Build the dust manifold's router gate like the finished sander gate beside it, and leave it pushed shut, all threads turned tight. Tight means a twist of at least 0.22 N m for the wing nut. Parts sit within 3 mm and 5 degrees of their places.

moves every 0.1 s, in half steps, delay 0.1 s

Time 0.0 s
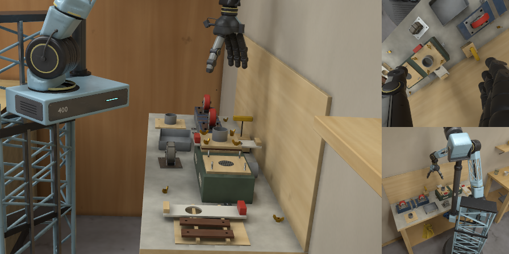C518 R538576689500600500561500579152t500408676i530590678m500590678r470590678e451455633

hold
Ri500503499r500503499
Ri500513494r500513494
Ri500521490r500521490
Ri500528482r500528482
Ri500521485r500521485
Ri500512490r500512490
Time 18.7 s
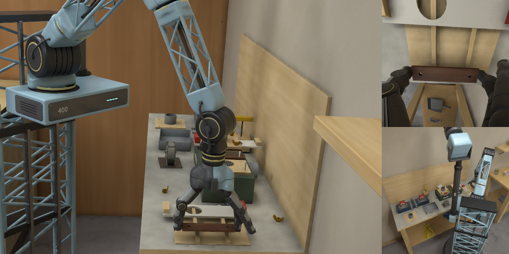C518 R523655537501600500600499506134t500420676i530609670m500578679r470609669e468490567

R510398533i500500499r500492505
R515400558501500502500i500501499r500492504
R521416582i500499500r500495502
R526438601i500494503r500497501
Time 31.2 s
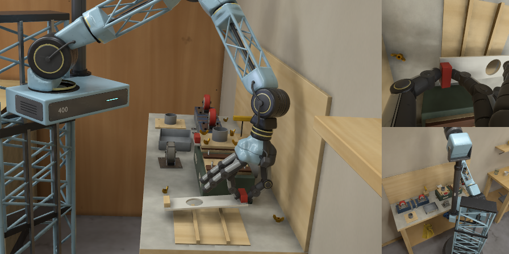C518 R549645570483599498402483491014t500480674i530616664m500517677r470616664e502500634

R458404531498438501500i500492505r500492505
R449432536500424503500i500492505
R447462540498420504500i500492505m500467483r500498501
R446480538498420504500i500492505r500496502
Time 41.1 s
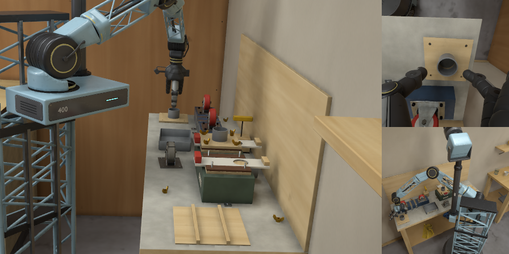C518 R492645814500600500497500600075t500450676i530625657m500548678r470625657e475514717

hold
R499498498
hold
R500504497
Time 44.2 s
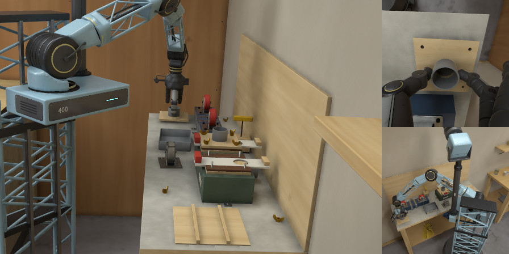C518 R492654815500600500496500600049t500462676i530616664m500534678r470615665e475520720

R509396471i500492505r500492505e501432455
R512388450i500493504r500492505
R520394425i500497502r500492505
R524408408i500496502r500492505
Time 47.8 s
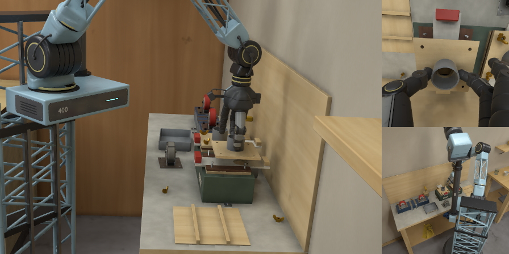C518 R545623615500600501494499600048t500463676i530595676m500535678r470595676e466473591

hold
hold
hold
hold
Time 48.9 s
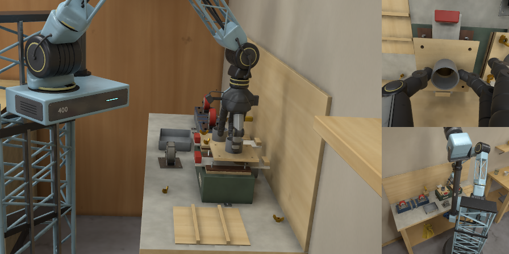C518 R544624615500600500494500600048t500463676i530595676m500535678r470595676e466473592

R487502498502500499500
R487500498
R487500498
R487500498
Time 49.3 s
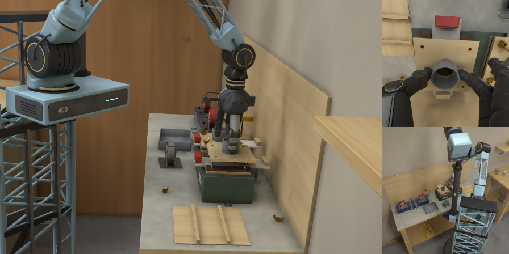C518 R541624615501600501494499600048t500463676i530595676m500535678r470595676e464472591

R490502498
R492504497
R493508498
R497510500
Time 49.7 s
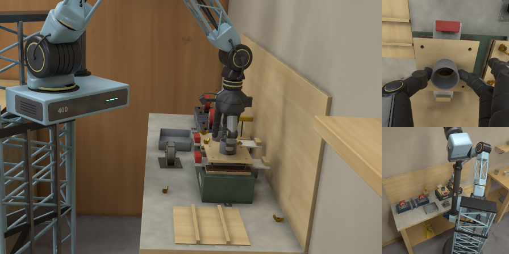C518 R539625614501600501494499600048t500463676i530595676m500535678r470595676e463471591

R498512501
R498512501
R500510500
R500510500502500499500
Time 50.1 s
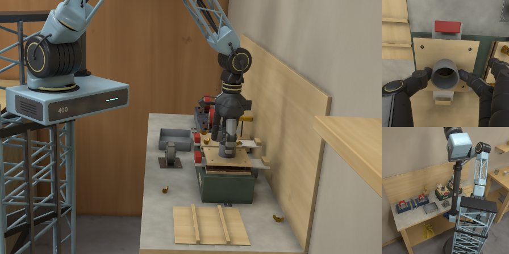C518 R539628615501600501494499600048t500463676i530595676m500535678r470595676e465472591

R499510498
R499512498
R500512500
R500510500
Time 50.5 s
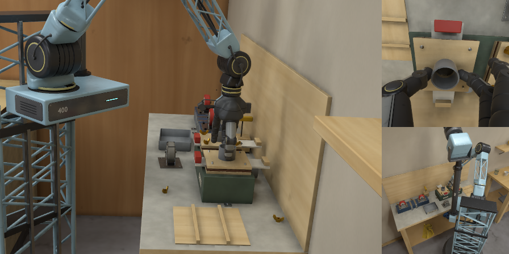C518 R539630614501600502494498600048t500463676i530595676m500535678r470595676e466474590

hold
R500498500
hold
hold
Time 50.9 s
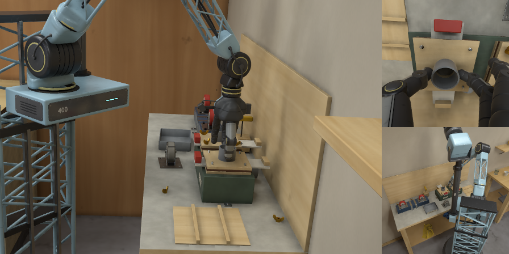C518 R539631614501600501494499600048t500463675i530595676m500535678r470595676e466474590

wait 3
Rt500512497m500481495
Rt500501500m500499500
Rt500499500m500501500
hold
Rt500499500
Rt500499500m500500499
Rt500495500i500502499m500504500r500502499
R499496498t500491500i500515492m500509500r500515492
R499482498t500489500i500517491m500510500r500520489
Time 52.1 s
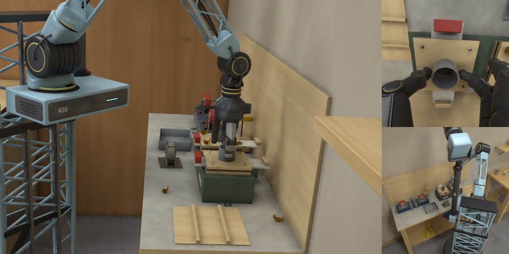C518 R539631614501600502494498600055t500460676i530595676m500538678r470595676e466474590

R498468501t500493500i500520488m500507500r500520488
R498460501t500497500i500516489m500503500r500516489
R500462500i500513490r500511491
R500476500i500508493
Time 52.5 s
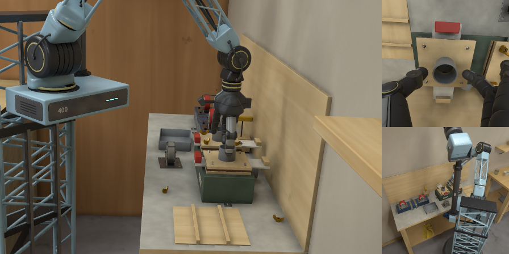C518 R539625614501600502494499600072t500451676i530616664m500547678r470617664e463471591

Rr500503497
Ri500502498r500505496
Ri500504496r500503497
R499498498t500502500i500504496m500498500r500504496
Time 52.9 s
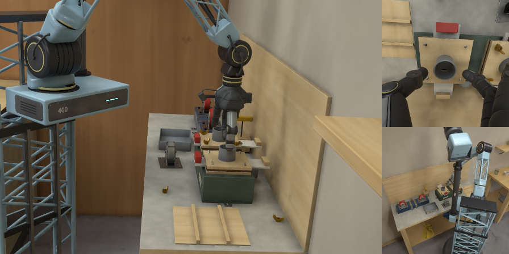C518 R539622614501600502494499600072t500451676i530621661m500547678r470621660e461470591

R487492498500494500500t500505500m500495500
R471486496501488502500t500509500m500491500
R438488492503474503500t500511500m500489500
R410494485504462502500t500512500m500488500
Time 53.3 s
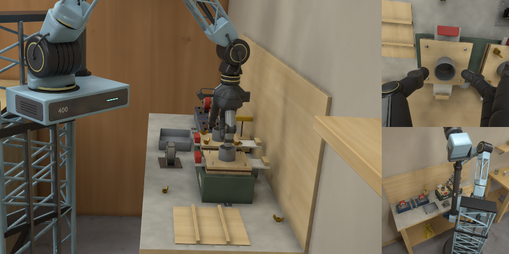C518 R536621614501600502490498599065t500455676i530620661m500543678r470625657e458468591

R391500483505452503500t500512500m500488500
R382504482505450503500t500512500m500488500
R385526483507450505500t500505500m500498500
R394552483507454505500t500506499i500503497m500491498r500498502
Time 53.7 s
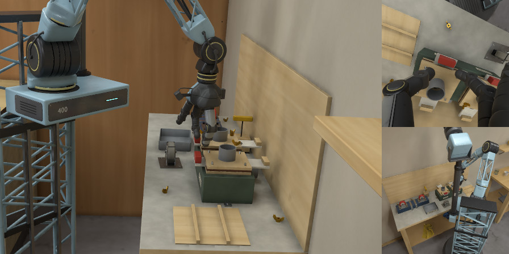C518 R515620611498600504459495591038t500468676i530620661m500529678r470625657e445463586

R416584488505464503500t500501500i500505496m500499500r500500501
R440604491503474503500t500504500m500496500
R463610497501484502500t500506499i500504496m500493499r500499501
R480604498500492503500t500514496i500499501m500480493r500495504
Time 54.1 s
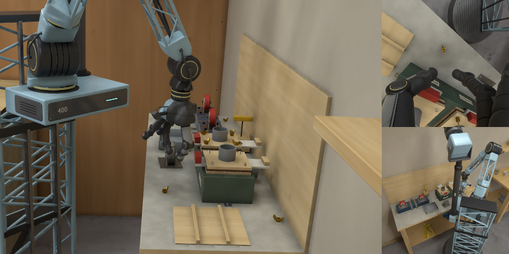C518 R496636609495600507436491576030t500472676i530621660m500525678r470625657e446468577

R492582499t500501500i500503497m500499500r500501499
R500556500t500499501r500504496
R500528500m500510504r500505496
Ri500505496r500505496
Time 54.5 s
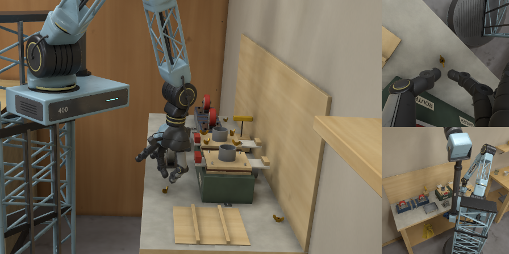C518 R494654608493599507433490573016t500478675i530621660m500517676r470621661e462479576

hold
Rr500502498
R500500500t500501500i500501499m500499500r500501499
R500510497t500504500m500496500
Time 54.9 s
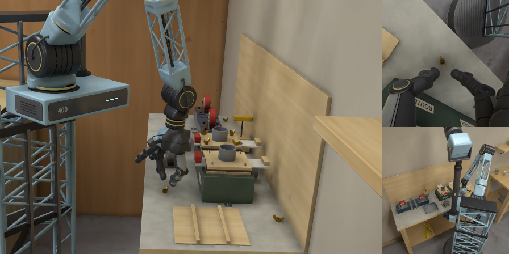C518 R494655608493600507433490574023t500476676i530625657m500522678r470623658e464479577

R499522496m500495500
R500530497t500504500
R500530500t500504500m500495500
R500520500t500504500m500495500
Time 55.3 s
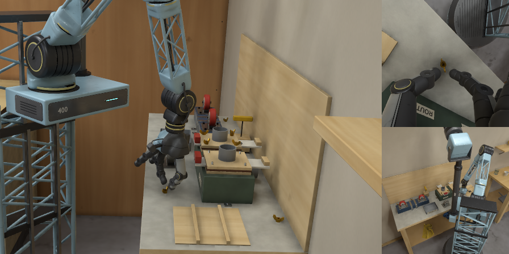C518 R494659608493600507433490574015t500479676i530625657m500518678r470623659e467482578

Rt500504500m500495500
Rt500504500m500495500
Rt500504500m500495500
Rt500504500m500495500
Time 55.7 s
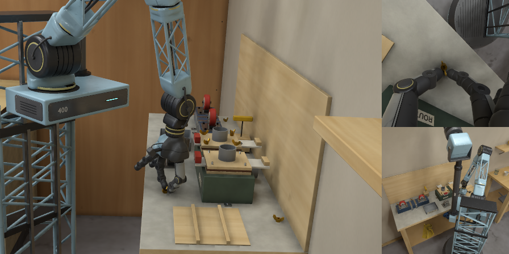C518 R494662608493600507433490574006t500483676i530625657m500513678r470623659e470484578

Rt500504500m500495500
Rt500501500m500498499
Rt500504498i500496503m500492496r500499500
Rt500508496i500493506m500486493r500496504
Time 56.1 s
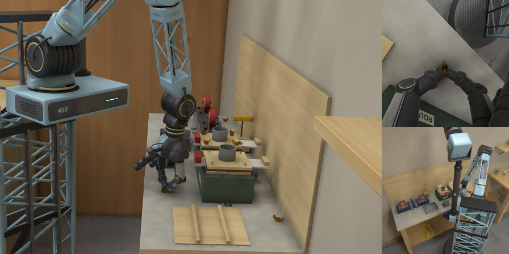C518 R494662608493600507433490574000t500486676i530625657m500510679r470623659e470483579

Rt500510495i500493506m500483492r500492506
R500494500t500511495i500492506r500492506
R500486500t500510496i500492506r500492506
R498470501i500492506r500492505
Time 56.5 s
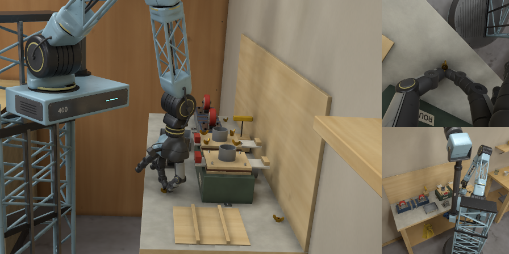C518 R494661608493600507433490574000t500487675i530618663m500508677r470615665e470483578

R497450500i500492505r500492505
R502424499i500492505r500494504
R509400498i500492505r500493504
R520388496502502499500i500492505
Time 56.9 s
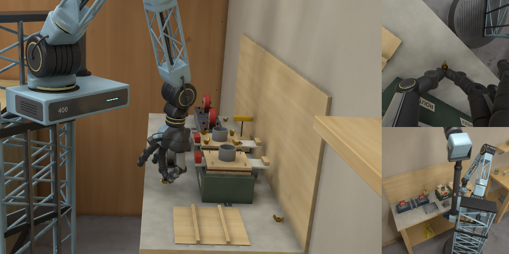C518 R494651608493600507433491574000t500487675i530608670m500508677r470606671e459477577

R533384493502504499500i500492504r500497502
R556396486501508502500i500495503r500497501
R581416481501510502500
R605450476501512502500i500497501r500499500
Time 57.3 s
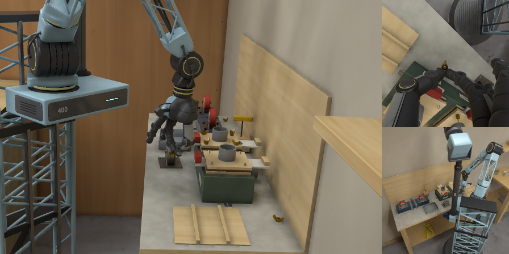C518 R501628606494600506435491576000t500487675i530599675m500508677r470602674e441466577

R618482475501514502500i500498500r500497501
R615508475500514500500i500499500r500496502
R600526478500512500500i500498501
R564534485500508497500
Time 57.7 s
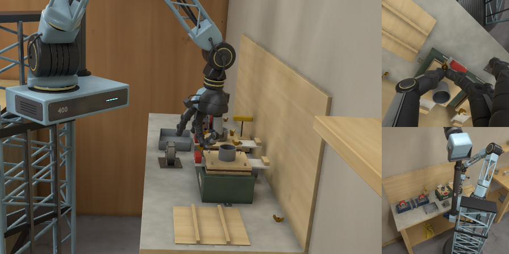C518 R523622601494599508443490581000t500487675i530597675m500508677r470598675e448472573

R530538492
R507526496
R500510500499500498500
hold
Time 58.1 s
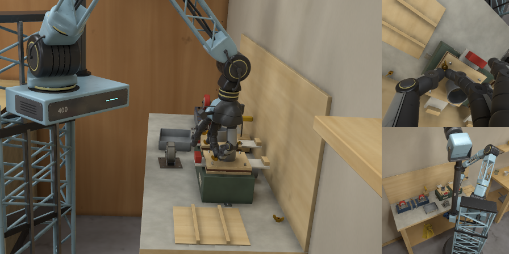C518 R532629599494599508446490583000t500487675i530595677m500508677r470595676e456479570

hold
hold
R498502504
R497502508
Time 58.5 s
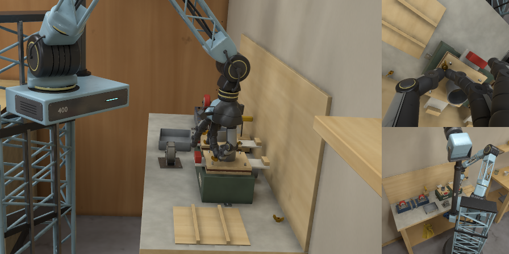C518 R532629599495600508445491583000t500487675i530595677m500508677r470595676e456479570

R493502511498500501500
R492502509
R494504508500500503500
R494506508
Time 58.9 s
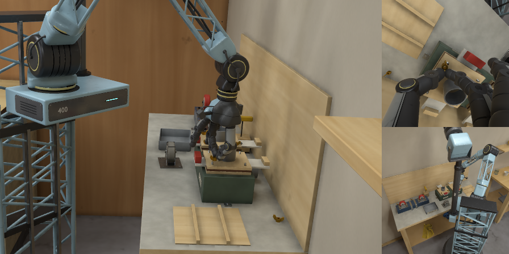C518 R531629601494600507445491583000t500487675i530595677m500508677r470595676e457478572

R495506510
R497508505
R498510501
R500512500
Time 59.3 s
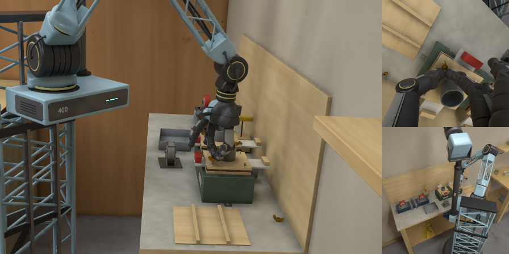C518 R530630602493600507446490583000t500487675i530595677m500508677r470595676e458479572

R500512500
R498508501
R500500500
hold
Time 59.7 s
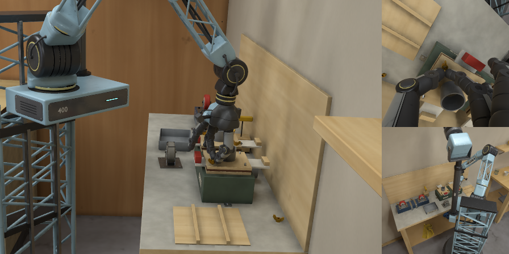C518 R530632602493600507445490583000t500487675i530595677m500508677r470595676e459480572

R500500500
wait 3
R500498500t500508497m500486494r500499500
Rt500504499m500494498
Rt500499500m500501500r500501500
R500496500r500501500
R500480500
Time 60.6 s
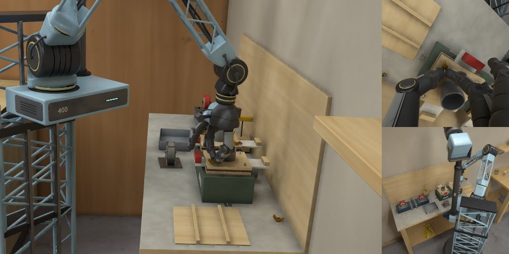C518 R530632602493599507446490583000t500486676i530595677m500509678r470595676e459480572

R499464498500502500500t500499499m500500499
R498464491501522504500t500498499m500502499
R497476484504548507500t500493500i500514493m500508500r500513493
R497490479505566509500t500490501i500517491m500512501r500517490
